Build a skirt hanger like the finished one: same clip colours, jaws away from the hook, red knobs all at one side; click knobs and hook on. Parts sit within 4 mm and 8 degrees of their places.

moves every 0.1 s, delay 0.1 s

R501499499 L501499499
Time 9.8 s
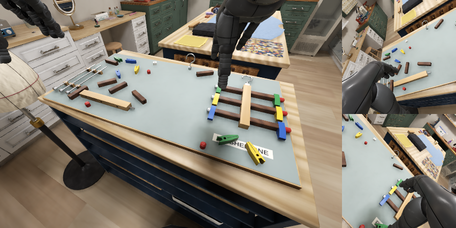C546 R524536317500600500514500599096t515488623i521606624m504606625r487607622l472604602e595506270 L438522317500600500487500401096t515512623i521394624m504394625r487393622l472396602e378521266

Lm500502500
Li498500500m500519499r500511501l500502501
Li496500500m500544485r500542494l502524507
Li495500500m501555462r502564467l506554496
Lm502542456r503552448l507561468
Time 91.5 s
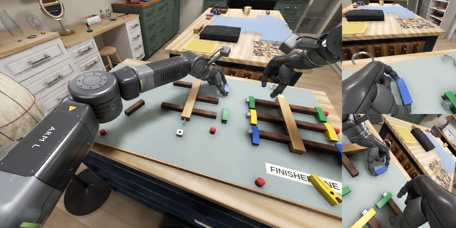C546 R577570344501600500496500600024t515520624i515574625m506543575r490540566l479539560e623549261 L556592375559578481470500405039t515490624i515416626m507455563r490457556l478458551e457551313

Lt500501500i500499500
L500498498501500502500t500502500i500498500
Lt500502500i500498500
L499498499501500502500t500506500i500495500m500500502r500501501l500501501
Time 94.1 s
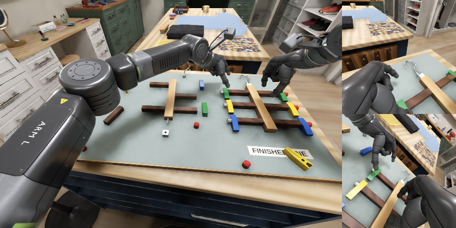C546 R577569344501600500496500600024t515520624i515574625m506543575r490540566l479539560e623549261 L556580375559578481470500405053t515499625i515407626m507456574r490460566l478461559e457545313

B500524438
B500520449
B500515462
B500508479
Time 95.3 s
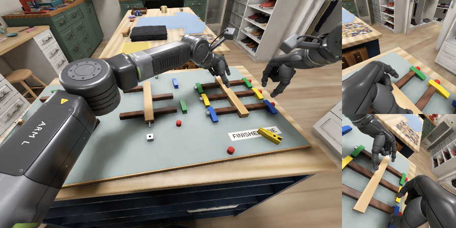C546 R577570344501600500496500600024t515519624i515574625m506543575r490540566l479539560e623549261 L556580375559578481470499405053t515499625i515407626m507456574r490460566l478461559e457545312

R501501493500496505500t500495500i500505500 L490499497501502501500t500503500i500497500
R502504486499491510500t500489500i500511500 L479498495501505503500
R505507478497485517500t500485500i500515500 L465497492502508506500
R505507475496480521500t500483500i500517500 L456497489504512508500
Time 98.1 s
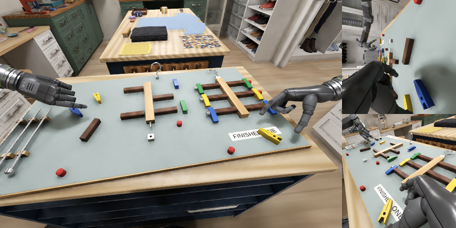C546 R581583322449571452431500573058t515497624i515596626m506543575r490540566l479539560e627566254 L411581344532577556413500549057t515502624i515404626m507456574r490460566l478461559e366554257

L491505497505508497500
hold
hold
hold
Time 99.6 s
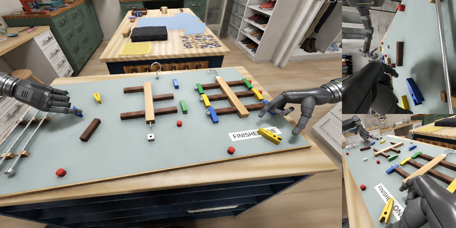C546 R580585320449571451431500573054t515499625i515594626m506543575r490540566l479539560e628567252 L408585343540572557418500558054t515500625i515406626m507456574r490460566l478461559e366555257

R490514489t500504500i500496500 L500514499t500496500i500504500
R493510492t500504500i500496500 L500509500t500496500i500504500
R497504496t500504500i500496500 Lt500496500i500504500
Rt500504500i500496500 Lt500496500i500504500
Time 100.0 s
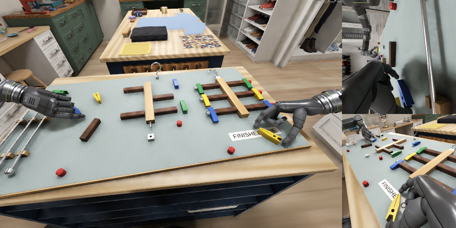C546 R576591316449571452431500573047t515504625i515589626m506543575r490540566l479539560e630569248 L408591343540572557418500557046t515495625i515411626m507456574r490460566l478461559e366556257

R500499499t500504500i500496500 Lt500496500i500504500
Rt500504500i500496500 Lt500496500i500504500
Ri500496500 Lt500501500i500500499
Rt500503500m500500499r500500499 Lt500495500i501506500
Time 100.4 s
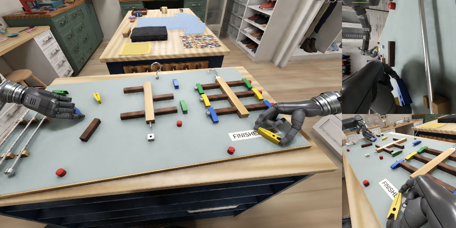C546 R575592316449571452431500573041t515508625i515585626m506543575r490540566l479539560e630569248 L408592343540572557418500558041t515492625i515415626m507456574r490460566l478461559e366556257

Rt500510500i500490500m500500497r500500497l500501498 Lt500488499i501513499m500500497r500500497l501500497
R500494499t501517499i501484499l501500497 L500494499t500482499i501517499
R500485499i501483498m500500497r500500497l501500497 L500486499t501483499m500500497r500500497
R497478500502501498500t501518498i501482498m500500497r500500497l501500497 L501480499499497501500t501481498i501518498m500500497r500500497l501500498
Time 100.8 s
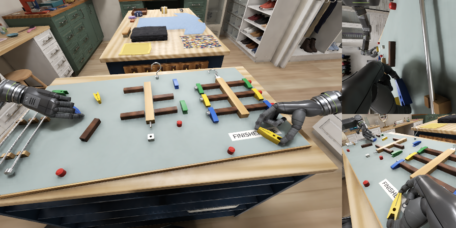C546 R575590316449571451431500573039t515509625i515583626m506543572r490540564l479539557e630569248 L408591343540572557418500558039t515490624i515417625m507456571r490460563l479461557e366556257

R491478504506503493500m500500497r500500497 L503480500497493502500m500500497l500500498
R478481512511506487500i502483498m500500497r500500497l500500498 L507483503492486504500m500500497r500500497l500500498
R463484522516510481500t501518498m500500497r500500497l500500498e497484513 L511486508488479506500i502519498m500500497r500500497l500500498
R449487530519511477500e490481527 L515489513484473507500
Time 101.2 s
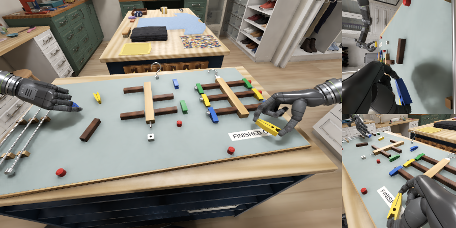C546 R570583320455581461436501576039t515509624i515583626m506544568r490540561l479539555e630566249 L409584344530578556412500547038t515490624i515417625m507456568r490460560l479461555e366555257

R444490535519512475500m500500497r500501497l500501498 L517491516482471506500m500500497r500499498l500499498e505493517
R440492537518512474500 L518491517481470504500e508492521
R440494537517512474500m500500497l500501498 L518492518480470502500
R440496537516511474500 L518494518480470500500m500499498r499499499l500499499
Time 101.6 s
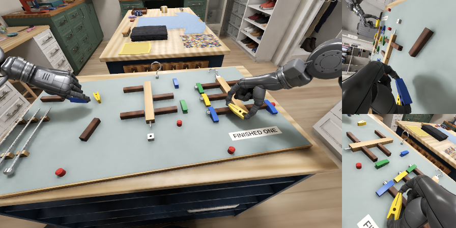C546 R549580334482598488448501586038t515510624i516583626m506544565r490541558l478540552e624558262 L414581350504591542401500510038t515490624i515417625m507456564r490459558l479460552e368552262

R440498537515512473500m500501498r500501499l500501499 L518495519480469498500
R440500538514512472500 L517496519481470497500
R439501538513512471500 L517496519481470495500r500499499l500499499
R442504537511512472500m500501500r499501499l500501500e405474542 L516496519482470493500
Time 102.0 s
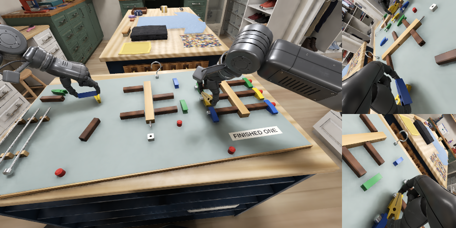C546 R528580349517598506462501592039t515510624i516583626m506544563r490542557l478541551e602548284 L421580356495599515404500471039t515490624i515417625m507455563r490458557l478459552e374550273

R446506535510511472500 L516497518483469491500
R453507532508510474500 L516498518484470489500
R459508527507509476500 L516499518485470488500
R469510520506508480500e423512502 L515500518487470486500
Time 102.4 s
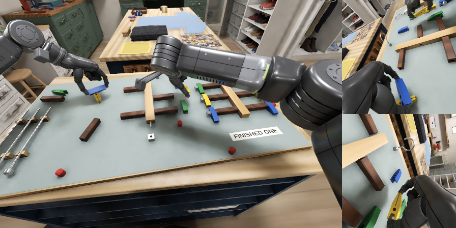C546 R509582363551585512475501597039t515510624i516583626m506545563r489542556l478542551e566541297 L427580363506599492424500435039t515490624i515417625m507455563r490458556l478458551e380549281

R479512513504507483500e438517497 L515500517488470485500
R489511507502505488500 L513501516490470484500e501501501
L514502515491470483500e499502499
L513503514493470482500e496504495
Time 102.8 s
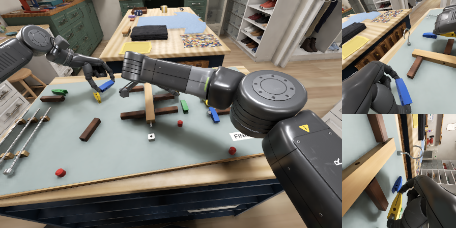C546 R501585368568572511484501599039t515510624i516583626m506545563r489542556l478542551e541545296 L434581370531594484455500411039t515490624i515417625m507455563r490458556l478458551e382549284

R502499498501500500500 L513504513495470481500
L512505512497470481500
L511508510499471481500
L508509507500475483500
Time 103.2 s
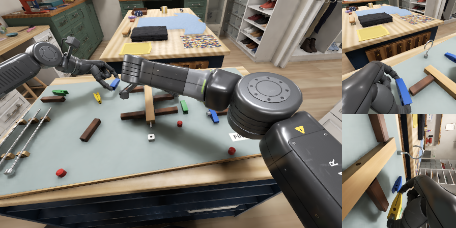C546 R501586368569572512484500599039t515510624i516583626m506545563r489542556l478542551e540546297 L439583376558582496494500400039t515490624i515417625m507455563r490458556l478458551e380551282

L506509503501480487500t502482498r500499500
L504506501501487491500
hold
hold
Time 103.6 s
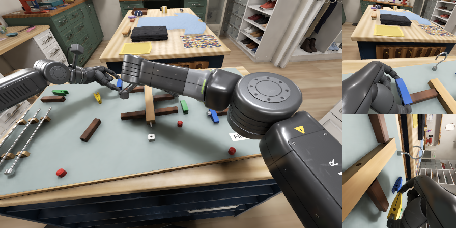C546 R501586368569572512484500599039t515510624i516583626m506545563r489542556l478542551e540546297 L442586379569571512517500401039t516490624i515417625m507455563r490457556l478458551e377553278

hold
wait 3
R502498498 L501497498
hold
hold
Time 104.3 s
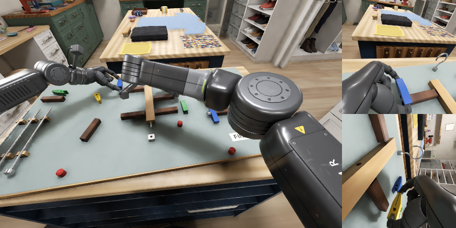C546 R502586368569572512484500599039t515510624i516583626m506545563r489542556l478542551e540546297 L442586379570571512518500402039t516490624i515417625m507455563r490457556l478458551e377553278

hold
L501505499
L501512499500501500500
Rt503518498i501483498r500501500 L501515499
L501512498500501500500
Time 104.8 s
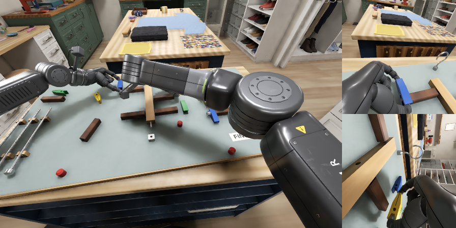C546 R502586368569572511484500599039t515510624i516583626m506545563r489542556l478542551e540545297 L442588379570571512517500401039t516490624i515417625m507455563r490457556l478458551e377554278

L501508498
L501504498
Rt500518498 L501501499
hold
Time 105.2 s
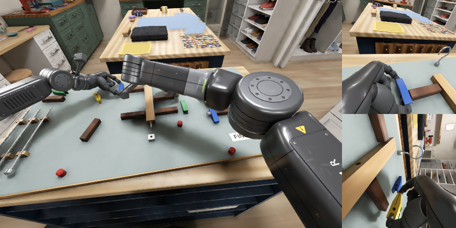C546 R502586368569572511484500599039t517510624i515583625m506545563r490543556l478542551e540545297 L442592378570571511516500401039t516490624i515417625m507455563r490457556l478458551e377556278

R501499499 L501499499
hold
hold
R501501498
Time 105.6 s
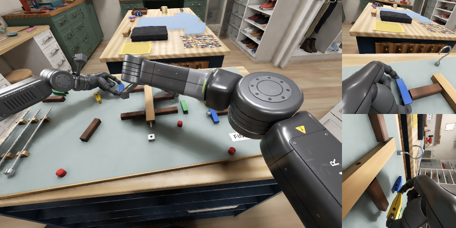C546 R502586368569572511484500599039t516510624i515583625m506545563r490543556l478542551e540545297 L442592379570571511516500401039t516490624i515417625m507455563r490457556l478458551e377556278

R502503497t499517498e499509502
R502508497e501513502 Le501497501
R502511498e500515501
R501511499
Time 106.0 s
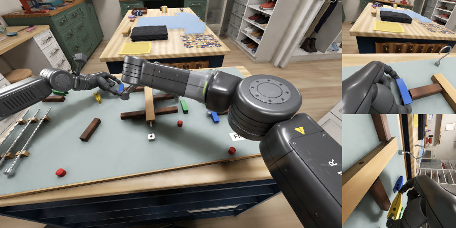C546 R502587368569572511484500599039t515510624i515583625m506545563r490543556l478542551e541548297 L442592378570571511516500401039t516490624i515417625m507455563r490457556l478458551e377555278

R500509499
R500506499
hold
R501500499
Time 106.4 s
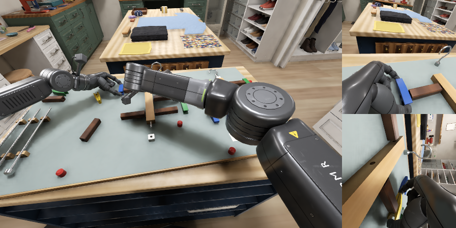C546 R502592368569572511484500599039t515510624i515583625m506545563r490543556l478542551e541551297 L441592378570571511516500401039t516490624i515417625m507455563r490457556l478458551e377554278

hold
hold
hold
R501499498500500501500t501509500i501491500 L501498499500500501500t500491500i500509500
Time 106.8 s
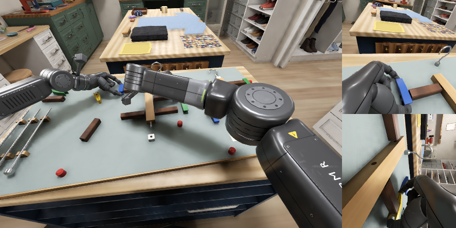C546 R502592368569572511484500599039t515510624i515583625m506545563r490543556l478542551e541551297 L442592378570571511516500401039t516490624i515417625m507455563r490457556l478458551e377554278

Rt501500500i500499500 Lt501500500i500501500
R502498499499500502500t500499500i500501500 L501498499500500502500t500501500i500499500
R502498499499500502500t500499500i500502500 L502498499500500502500t500501500i500499500
R502498499500500502500t500498500i500502500 L502498499500500502500t499502500i500498500
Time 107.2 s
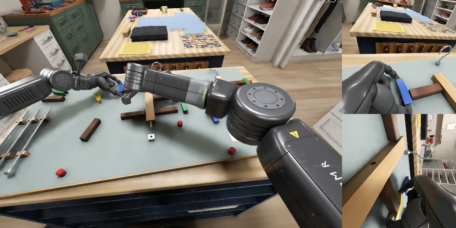C546 R502592368567573511484500599042t515508624i515585625m506545563r490543556l478542551e541551297 L441592379569572511516500401042t516492625i515415625m507455563r490457556l478458551e377554278

R501499498500500502500t500498500i500502500 L502498498500500502500t500502500i500498500
R501499499500500502500t500492500i500508500m500499504r500498503l501498502 L501498498500500502500t499508500i500492500m500501504r500502503l501502502
R501497499500500502500t500494500i500507500m500498507r500497504l500499503 L501497498500500502500t499510500i500490500m500502507r500503504l500501503
R501490499m500498507r500498507l501498505 L501490499m500501509r500502506l501502506
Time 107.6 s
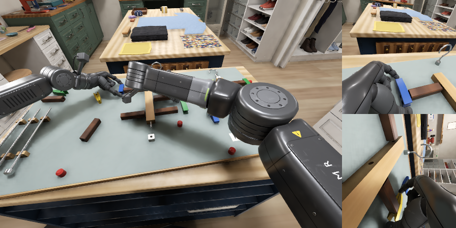C546 R502592368566575511484500599049t515503624i515590626m506545565r490542558l478541552e542551298 L442592378567574511516500401049t516497625i515409625m507456565r490458558l478459552e377554278

R501481499m500500506 L501481499500501501500r500500504l500501504
R501473498500500499500m500500505r500500504 L501477499499505503500m500499504r500500503
R501469498500500498500l500500502 L500480499499510506500r500500502l500500502
R500472498500500497500r500500502 L499484499500519511500m500500502r500500502
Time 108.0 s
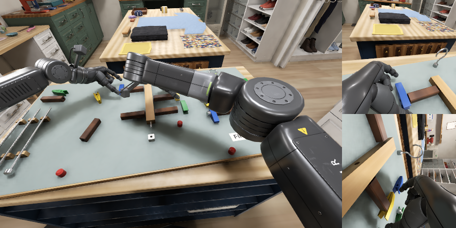C546 R502585368566575511484500599052t515501624i515593626m506543573r490540564l479540556e542549297 L441586378565576508512500401058t515503625i515404625m507456573r490460563l478460557e378552279

R501478499501500496500r500500502l500500502 L497487498501526515500r500500502
R500487499 L497488496502531518500r500500502l501500501
L497491495504532519500
Rl501500501 L496491494506532519500l500500501
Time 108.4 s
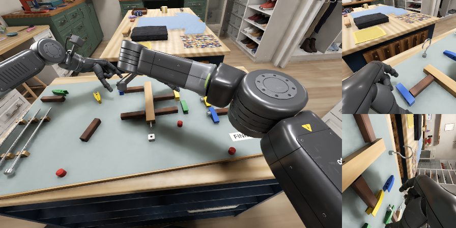C546 R502578368569572511484500599052t515501624i515593626m506543574r490540566l478540559e540544297 L440582377548587489478500402058t515503625i515404625m507457574r490460565l479460558e382551284

L496492493508532518500l500501501e515492515
L495492492510532516500e512492512
L495494491511532515500e510494510
L494495490513532514500e506497506
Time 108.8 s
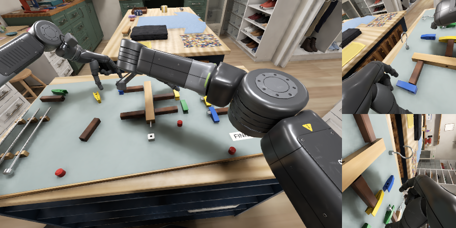C546 R502577368569572511483500599052t515501624i515593626m506543574r490540566l479540559e540544296 L436579374521597485440501420058t515503625i515404625m507457574r490460566l479461560e388547290

L494495490514532513500
L493496490516532511500
L493497489517532510500
L492498489518532508500
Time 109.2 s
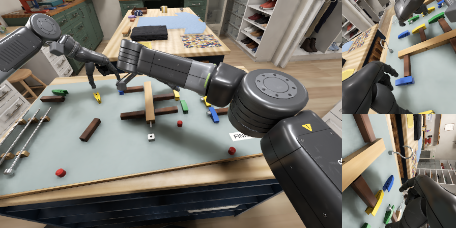C546 R502577368569572511484500599052t515501624i515593626m506543574r490540566l479540559e540544296 L433579372501600500412501453058t515503625i515404625m507457574r490460566l479461560e389547291

L492498489518532506500
L492498489518532504500e491505491
L491499489518532502500e491505491
L490499489519532499500e490507489
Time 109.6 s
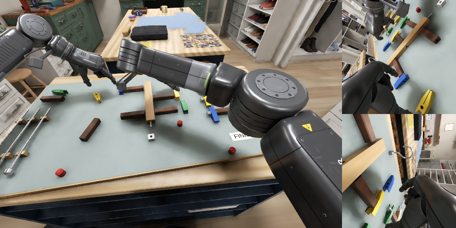C546 R502577368569572511484500599052t515501624i515593626m506543574r490540566l479540559e540544296 L429578368499597525400500494058t515503625i515404625m507457574r490460566l479461560e385549288

L489500490519532497500
L489501490518532495500
L489502491517532494500
L489503492517532492500
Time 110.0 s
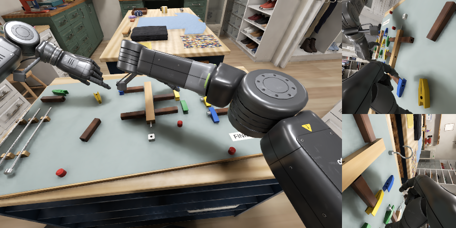C546 R502577368569572511484500599052t515501624i515593626m506543574r490540566l479540559e540544297 L426579366518588544407501536058t515503625i515404625m507457574r490460566l479461560e382552284

L489504493516532491500
L490505494515531489500
L492506495513529488500
L494508496510524490500
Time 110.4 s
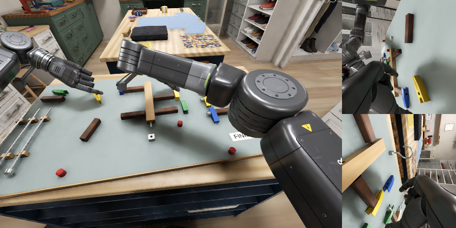C546 R502578368569572511484500599052t515501624i515593626m506543574r490540566l479540559e540544297 L422580364549573548430501571058t515503625i515404625m507457574r490460566l479461560e383557286

L497507498507518492500
L499504498503510496500
hold
R501498498 L501499498500501500500
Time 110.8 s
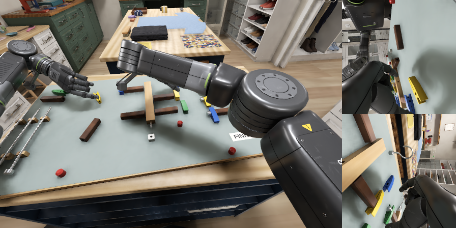C546 R502578368569572511484500599052t515501624i515593626m506543574r490540566l479540559e540544296 L421583363565564541447500585058t515503625i515404625m507457574r490460566l479461560e389559291

hold
hold
L501498499
L501502499500499501500t500496500i500505500e499498500
L502509499e499501499
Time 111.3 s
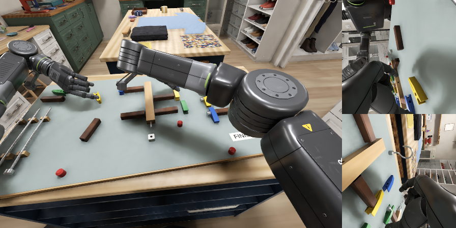C546 R502577368569572511484500599052t515501624i515593626m506543574r490540566l479540559e540544296 L421583363566564540447501585058t515503625i515404625m507457574r490460566l479461560e389559292

L502515499500499501500t500496500i500505500
L501517499500499501500t500496500i500505500
L500515499t500496500i500505500
L501511499t500496500i500505500
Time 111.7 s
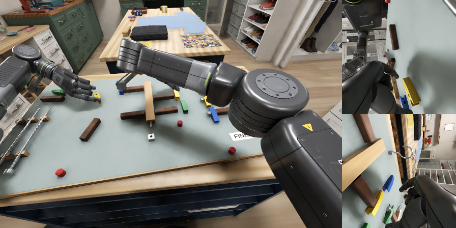C546 R502577368569572512483500599052t515501624i515593626m506543574r490540566l479540559e540544296 L422588363564565541446500584050t515498625i515410625m507457574r490460566l479461560e389560291

L501506499t500496500i500505500
Lt500496500i500505500
L501499498t500496500i500505500
Lt500501500i500501500
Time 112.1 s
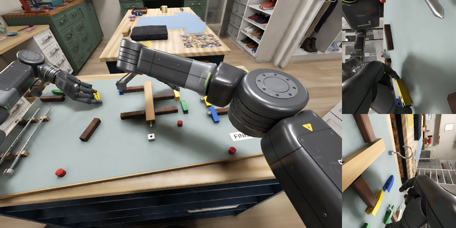C546 R502577368569572511484500599052t515501624i515593626m506543574r490540566l479540559e540544296 L422591363564565541446500584042t515494625i515417625m507457574r490460566l479461560e389561291

Lt500494500i500506500m500500499l500500499
Lt501487500i501513499m500500497r500500497l501500498
Lt501482499i502517498l501500497
L501497498m500500497r500500497
L501490498t501481499i502518498m500500497r500500497l501499497
L501482498500499500500i501518498m500500497r500500497
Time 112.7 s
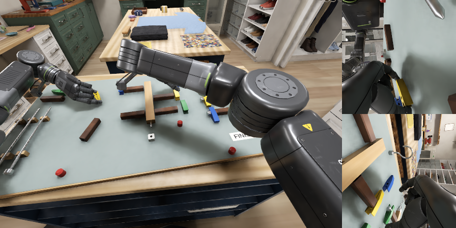C546 R502577368569572511484500599052t515501624i515593626m506543574r490540566l479540559e540544296 L422591363564565541446500584040t515492625i515419625m507457571r490460563l479461557e388561290

L502478498499495502500m500500497r500500497l500500498
L504481498497489505500t501482498m500500497r500500497l500500498
L507485497493480509500
L509487496490473511500m500500497r500499497l500499498e480491479
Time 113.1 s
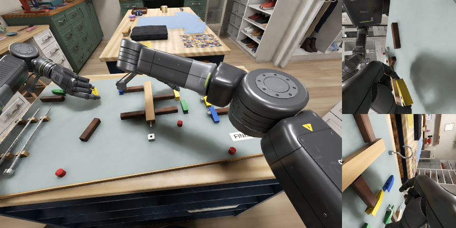C546 R502577368569572511484500599052t515501624i515593626m506543574r490540566l479540559e540544296 L422585363559567544440500580040t515492625i515419625m507456567r490460560l479461554e386559288

L511489496487469511500e482488479
L512490496486468510500
L513492497484469508500m500499498r499499499l500499499
L513493498484469507500
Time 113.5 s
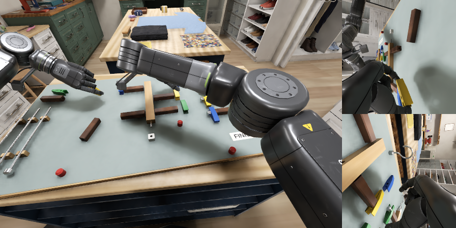C546 R502577368569572511484500599052t515501624i515593626m506543574r490540566l479540559e540544297 L424582362530582549415500552039t515492624i515419625m507456565r490459557l479460552e379555281

L512494499483468505500
L512495499482468503500m500499499r500498499l500499499
L511495499482468501500
L512496499482468500500e504491504
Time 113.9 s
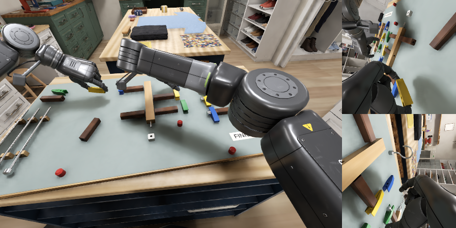C546 R502577368569572511484500599052t515501624i515593626m506543574r490540566l479540559e540544296 L428580362505593536401500513040t515492624i515419625m507455563r490458556l478459551e379552280

L511497499482468498500e504491504
L510497499483468496500
L509499499483468494500
L508499499484469492500
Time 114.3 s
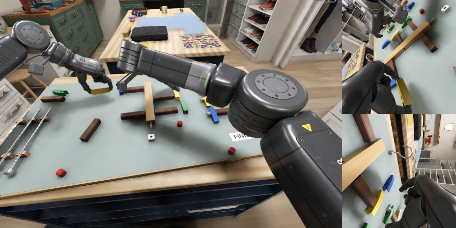C546 R502578368569572511484500599052t515501624i515593626m506543574r490540566l479540559e540544297 L431580361496599512405500470040t515492624i515419625m507455562r490457556l478458551e380550282

L508500499485468490500
L507500499486468489500
L507500498487468487500
L507501497488468486500e492500489
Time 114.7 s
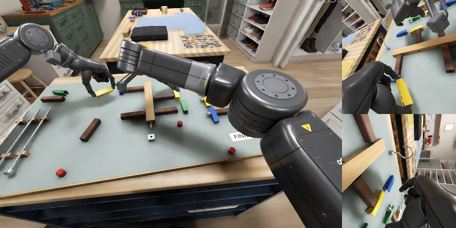C546 R502578368569572511484500599052t515501624i515593626m506543574r490540566l479540559e540544296 L434581361507599492425500433040t515492624i515419625m507455562r490457556l478458551e380550281

L507502497490469485500
L507502497492468484500
L506504496494468483500
L505505495495468482500
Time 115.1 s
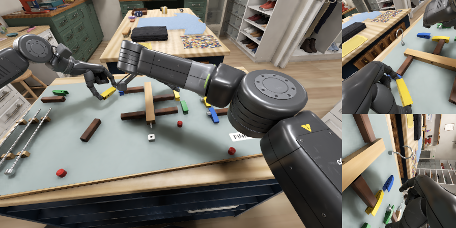C546 R502578368569572511484500599052t515501624i515593626m506543574r490540566l479540559e540544297 L438582360531594487459500409040t515492624i515419625m507455562r490457556l478458551e376550276

L505506495497470482500
L505507495498471483500
L504508495499476487500
L502507496500482490500
